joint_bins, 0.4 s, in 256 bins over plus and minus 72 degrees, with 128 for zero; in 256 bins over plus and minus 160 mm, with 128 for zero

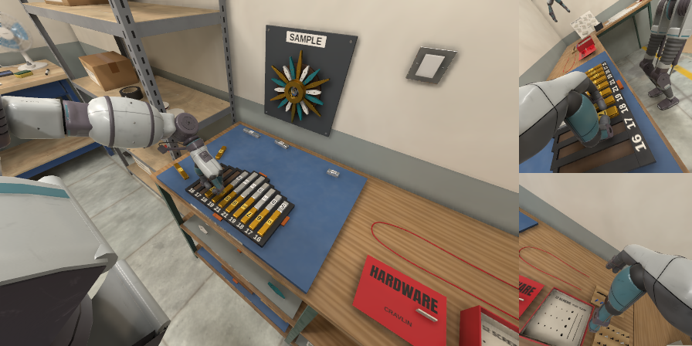R joints 14 90 19 130 -106 72 -138, 556 -414 320, 0 0 -100, 100 0 0, 119, tips 21 -14 152, 30 130 154, 6 130 155. L joints 105 91 -111 102 132 -65 -94, 442 500 41, -7 -10 -99, -6 99 -9, 5, tips 24 -39 134, 27 -74 136, 9 -55 79. Torso joints 498. Base. Head 39 44. Camera 167 51 619, 56 45 -70, 63 -78 0

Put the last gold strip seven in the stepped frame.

128 128 128 128 128 128 128 255 128 128 128 128 128 128 128 128 128 127 128 128 128 128 129 127 0 128 128 128 128 128 128 128 128 128 128 128 128 128 128 128
